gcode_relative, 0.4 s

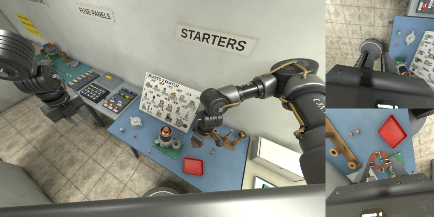R 383 -205 169, 0 0 -100, -70 71 0, 61. L 420 320 356, 0 0 -100, 72 -69 0, 26. Base. Camera 126 -5 777, 62 -4 -78, -6 -100 0

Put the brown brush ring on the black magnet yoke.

T1 G91 G1 X33.5 Y78.5 Z46.7 A-0.1 B0.0 C5.3 S57.5
